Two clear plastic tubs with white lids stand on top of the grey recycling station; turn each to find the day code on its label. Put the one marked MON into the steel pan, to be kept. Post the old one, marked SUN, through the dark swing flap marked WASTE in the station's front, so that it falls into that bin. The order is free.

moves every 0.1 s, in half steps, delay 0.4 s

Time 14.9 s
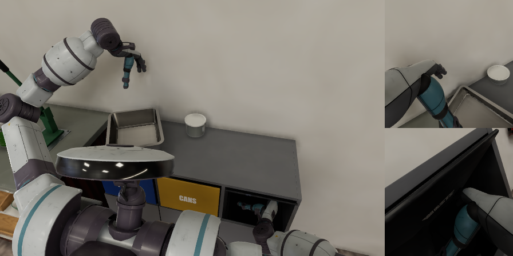C537 R572743431462540583591500542119t521473644i531655634m505643646e623664297 L433620501500600499475499403119t521530644i530353643m506356646e335623437

Ri500494505 Lt500500499
R497500490i500494504 L504502500500496500500t500497502i500503503m500503503
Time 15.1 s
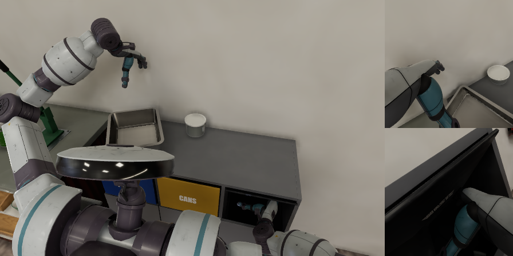C537 R572743431462540583591500542119t521472644i531656633m505644646e623664297 L433620501500600499475499403119t523542634i530342634m506342634e335623437

R493496463i500495503 L514508497500488498500t500494503i500506505m500505505
R488494435500498500500t500499500 L525516492502480496500t500495504i500506506
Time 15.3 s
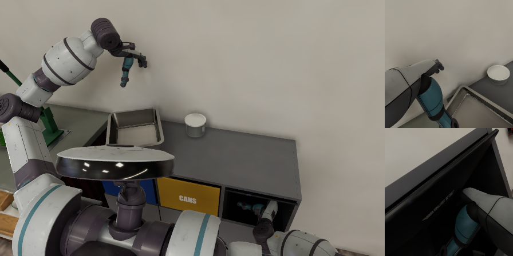C537 R572743431462540583591500542119t521472644i530654637m505644646e623664297 L433620501500600499475499403119t521544631i530341631m506340632e335623437

R489492417500496500500i500498502 L535522487502472496500t500496505i500505505m500505505
R488492415498494500500 L541524486502468496500t500497503i500501500m500501500
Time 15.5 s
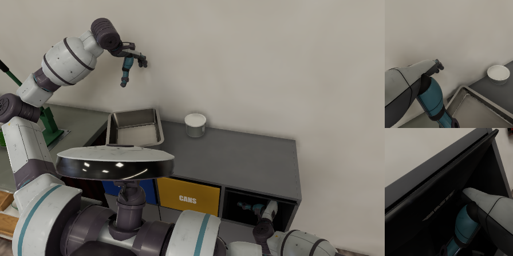C537 R572743431462540583591500542119t521472644i530650640m505644646e623664297 L433620501500600499475499403119t521545630i530340631m506340631e335623437

R495494422498492500500 L547528486502466496500t500488507i500509504m500505502
R498496432498490500500i501500500e476460432 L547532488501464494500t500499501i500501501m500502502e538488519
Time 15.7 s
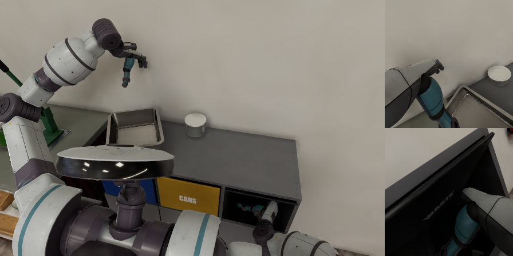C537 R571743428462540583591500542119t521473644i530647642m506644646e623663294 L434621501500600499479499402119t521542632i530343633m506342634e336623438

R501496442498490500500i501501499e479460444 L549534490501462494500t500494503i500504502m500502501e544486520
R502496450498490500500 L549534490501462494500t501486507i500509504m500505502e550488524
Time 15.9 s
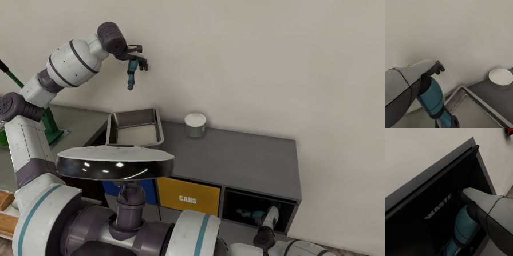C537 R570742419461540583590500543119t521472644i530645643m506644646e621661286 L437623500502600500489500401119t521539635i530346637m506345636e338623439

R504496457500490500500i500502499 L551536491504464496500t500502500i500499500m500499500e552488523
R505498461500490500500i500502499 L553538491504464496500t500497502i500502501m500502501e552472515
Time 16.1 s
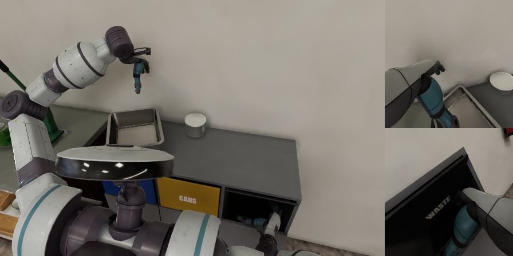C537 R569741410459541581589500545119t521472644i530645644m506644646e618658278 L442626499504600501502501400119t521536637i530348637m506347637e341622441

R505498463498490500500 L554536493503462494500t500493504i500506503m500504502e553468513
R507498461498490500500 L554538495503462494500t500508496i500496498m500498500e560472515
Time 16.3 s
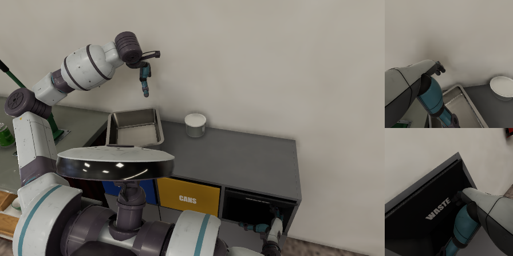C537 R569741403456542580588500548119t521472644i530644644m506644646e616653272 L447630497506600502516501401119t521534639i530350639m506348639e346621443

R507498463498490498500 L556542499503464494500i500493497e561470513
R507498467498490498500 L558546503505464493500e569468512
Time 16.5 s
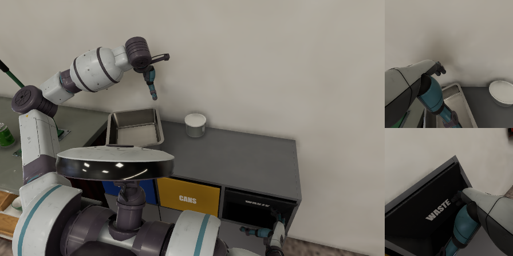C537 R569741399454542578586500551119t521472644i530645644m506644646e614650266 L453634497507600505530502405119t522525643i530356641m506351639e351620446

R505498471498490500500 L563548506505464493500t500504497e573466510
R506498477498492500500i500499500 L565556510507464491500e582482515
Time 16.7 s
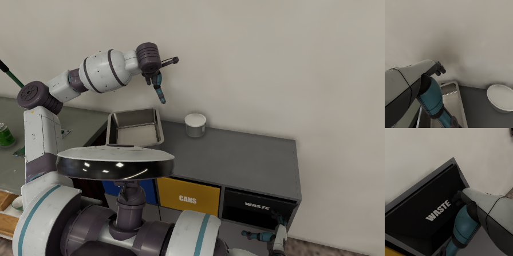C537 R569740395451543576584501554119t521472644i530646643m506644646e611648262 L459637496509599507543503410119t522526644i530355641m506351640e357616447

R503498490 L570562520507466489500e583484513
Ri500499501 L573570528509466489500e588494514
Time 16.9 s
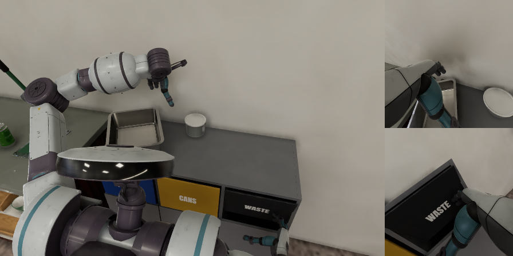C537 R570740390449544574582501557119t521472644i530647643m506644646e608645257 L464642496510599510555503417119t522533641i530351640m506349640e364613449

Ri500499501 L575570533511466489500e594514520
L575572529511468489500e596532524
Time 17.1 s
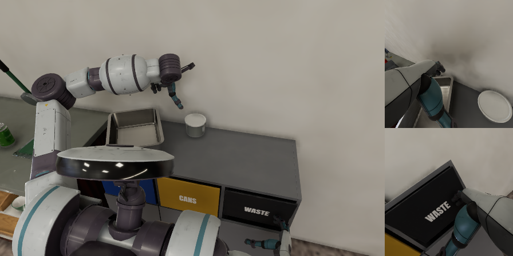C537 R570740387446544572580501560119t521472644i530647643m506644646e606643254 L471647497511598514566503425119t522537639i530349638m506348639e372610450

R500500500 L573570526511468491500e595516512
L566560518509470493500e597502501
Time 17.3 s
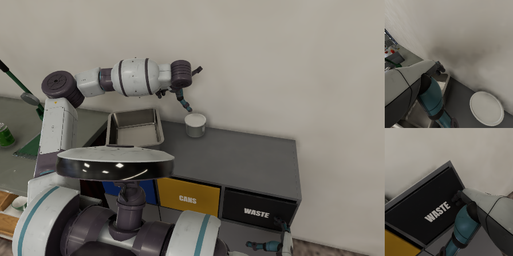C537 R571740386445545570579501561119t521472644i530646643m506644646e605642252 L478654499513598518576502435119t522537638i530349638m506348639e381608451

L555546511510472495500e582510501
Ri500499501 L539532505508480495500
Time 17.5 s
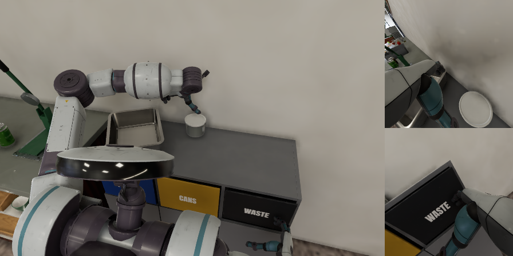C537 R571740386445545570579501561119t521472644i530646644m506644646e605642252 L486661503514596524583502445119t522537638i530349638m506348639e391609453

L516518503504490498500
L502506502
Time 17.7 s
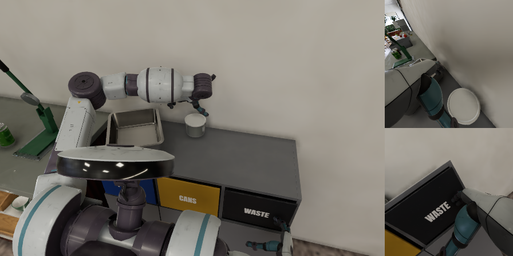C537 R571740386445545570579501561119t521472644i530645644m506644646e605642252 L494669506514595529590501455119t522537638i530349638m506348639e401612455

hold
hold
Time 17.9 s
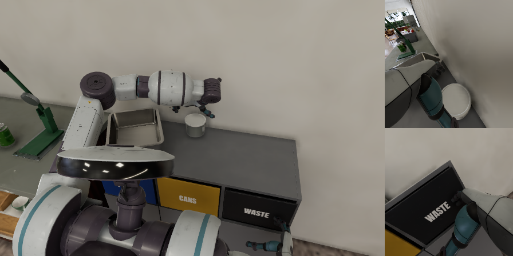C537 R571740386445545570579501561119t521472644i530645644m506644646e605642252 L500674507512593534594500465119t522537638i530349638m506348639e411612455

hold
hold
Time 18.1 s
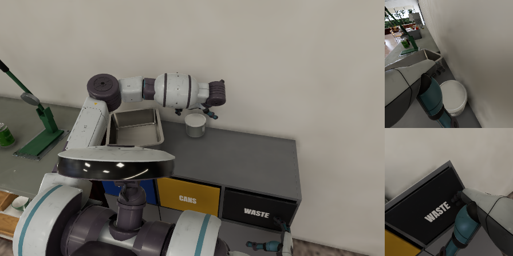C537 R571740386445545570579501561119t521472644i530644644m506644646e605642252 L503676508511593536595500470119t522537638i530349638m506348639e414614455

L498500502
hold
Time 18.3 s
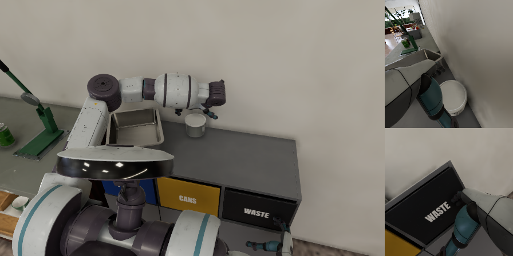C537 R571740386445545570579501561119t521472644i530644645m506644646e605642252 L502676508511593536595500470119t522537638i530349638m506348639e415614455

hold
L500500500
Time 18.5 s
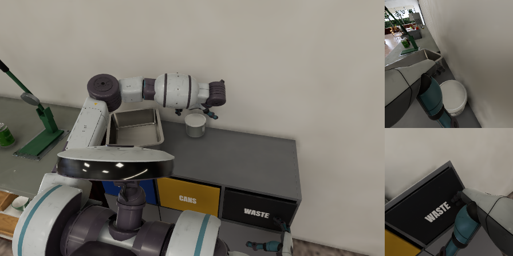C537 R571740386445545571579501561119t521472644i530644645m506644646e605642252 L503676508511593536595500470119t522537638i530349638m506348639e414614455

hold
Lt500499501i500501501m500501501
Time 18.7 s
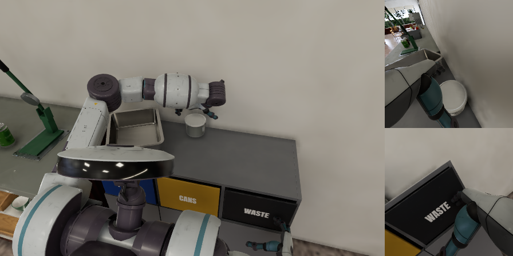C537 R571740386445545570579501561119t521472644i530644645m506644646e605642252 L502676508511593536595500470119t522537638i530349638m506348639e414614455

L496514502t500495503i500504504m500505504
L490534505t500494503i500505504
L491546507i500506504m500505504
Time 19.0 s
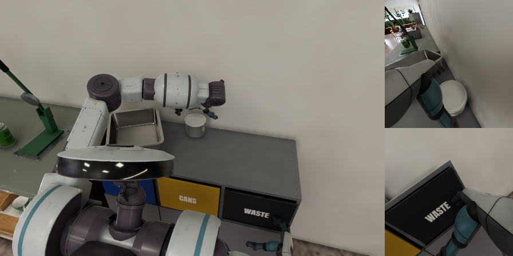C537 R571740386445545570579501561119t521472644i530644645m506644646e605642252 L502676508511593536595500470119t522537638i530349638m506348639e414614455

L495546507t500498501i500505504m500505504e499518506
L499540506
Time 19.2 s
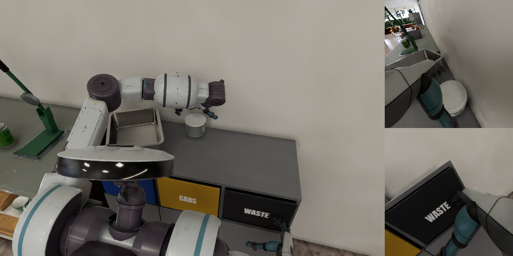C537 R571740386445545570579501561119t521472644i530644645m506644646e605642252 L502676508512593536595500470119t521536639i530349639m506348640e414614455

L498532504t500502500i500499500m500501500
L500526504t500501500i500503501m500502500
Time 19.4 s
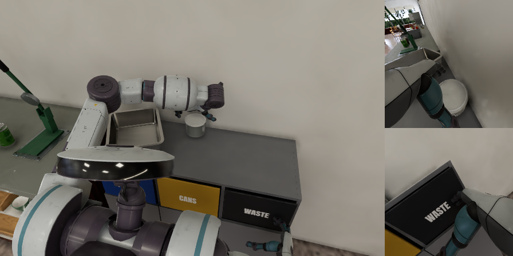C537 R571740386445545570579501561119t521472644i530644645m506644646e605642252 L501680509511593536595500470119t522532641i530352642m506352643e413616456

L500522504t500502498i500501500m500501500
L500514502t500497501m500500501
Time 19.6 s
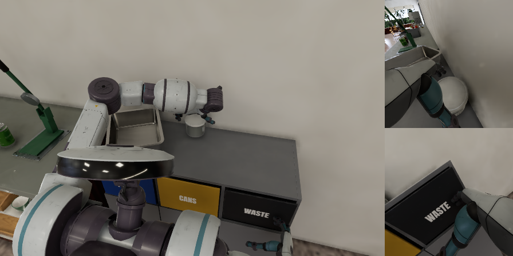C537 R571740386445545570579501561119t521472644i530644645m506644646e605642252 L501685509511593536595500470119t522531641i530355644m506355645e413618457

Lt500497501i500501501
L500498500t499491504i500506503m500503501
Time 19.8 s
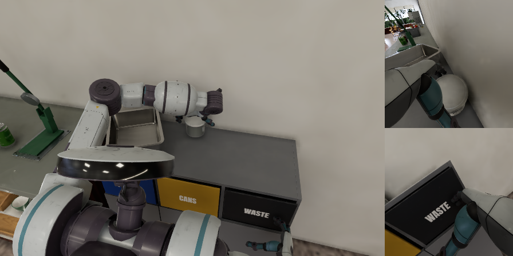C537 R571740386445545570579501561119t521472644i530644645m506644646e605642252 L500689510511593536595500470119t522531642i530355644m506356645e413620458

Lt500499501i500499500m500501500
Li500498499
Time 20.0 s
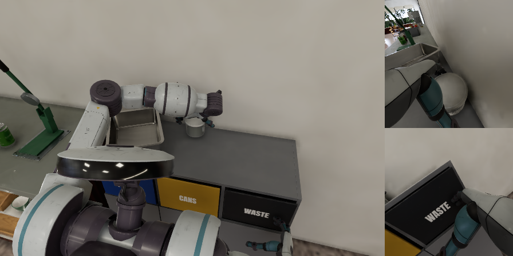C537 R571740386445545570579501561119t521472644i530644645m506644646e605642252 L500691510511593536595500470119t522530642i530357645m506357646e413622458

Lm500498500
Lt500499501i500503502m500501502
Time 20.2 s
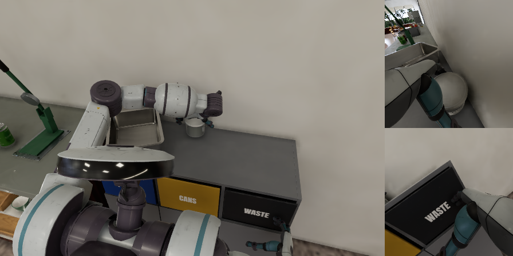C537 R571740386445545570579501561119t521472644i530644645m506644646e605642252 L500691510511593536595500470119t522529643i530357645m506356646e413622458

Lt500496503i500505504m500504504
Lm500505504
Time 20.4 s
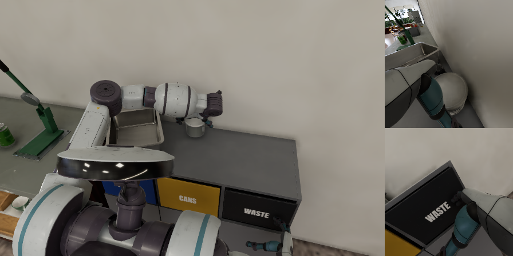C537 R571740386445545570579501561119t521472644i530644645m506644646e605642252 L500691510511593536595500470119t521525645i530359646m506358646e413622458

Lt500496502i500506503m500506503
Li500507504m500507503
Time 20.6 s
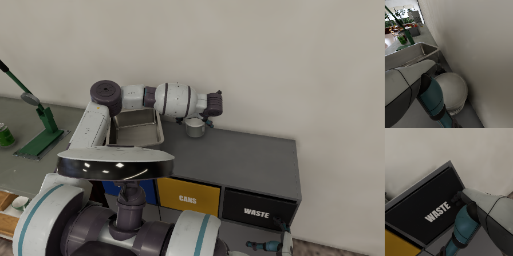C537 R571740386445545570579501561119t521472644i530644645m506644646e605642252 L500691510511593536595500470119t522527644i530357645m506356646e413622458

Lt500498501i500507504m500506503
Lt500497502i500501500m500505503
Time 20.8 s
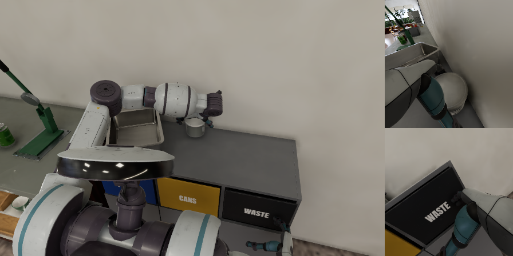C537 R571740386445545570579501561119t521472644i530644645m506644646e605642252 L500691510511593536595500470119t522525646i530360648m506359649e413622458

Lt500497502i500500499m500504502
Lt500496502i500499498m500505501
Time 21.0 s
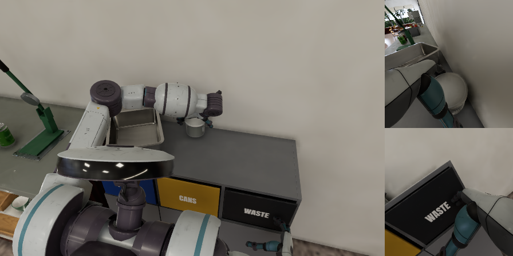C537 R571740386445545570579501561119t521472644i530644645m506644646e605642252 L500691510511593536595500470119t521523647i530363650m506362651e413622458

Lt500500499i500498498m500505501
Lt500501499i500498498
